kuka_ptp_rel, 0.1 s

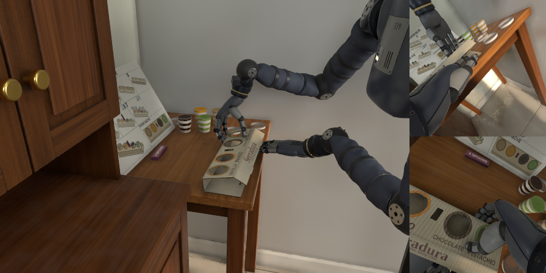R joints 18 36 -23 108 40 -89 43, 476 -221 855, -32 27 -91, 92 -12 -36, 60, tips 16 9 125, 21 83 125, 4 85 126, -12 88 121, -27 81 109. L joints 1 2 -71 97 -37 -53 52, 309 -185 774, 25 -22 -94, -81 49 -33, 25, tips 55 -104 75, 27 -144 96, 3 -143 112, -18 -142 101, -40 -123 85. Torso joints 739. Base. Camera 394 803 1302, 16 -90 -40, -99 -17 -1

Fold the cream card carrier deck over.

R: PTP_REL {A1 -0.02, A2 -0.02, A3 -0.02, A4 -0.11, A5 -0.02, A6 0.10, A7 -0.05}
R: GRIP(57.1)
L: PTP_REL {A1 -1.64, A2 0.79, A3 -0.98, A4 1.31, A5 -1.89, A6 -0.60, A7 0.69}
L: GRIP(27.2)
L: SET_middle({middle_x 0.7, middle_y -5.9, middle_z -5.9})
L: SET_ring({ring_x -0.2, ring_y -3.8, ring_z -3.9})
